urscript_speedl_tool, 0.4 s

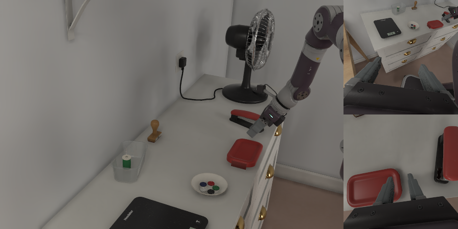R 317 681 1242, -52 83 18, 41 6 91, 36. L 329 507 514, -43 63 64, 84 3 54, 94. Camera 733, 2 45 89, 100 -4 0

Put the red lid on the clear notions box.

speedl(in_tool([-0.005, -0.012, 0.018, 0.02, -0.01, -0.03]), a=5) # right
rq_move(158) # right
speedl(in_tool([0.000, 0.000, 0.000, 0.00, 0.00, 0.00]), a=5) # left
rq_move(0) # left
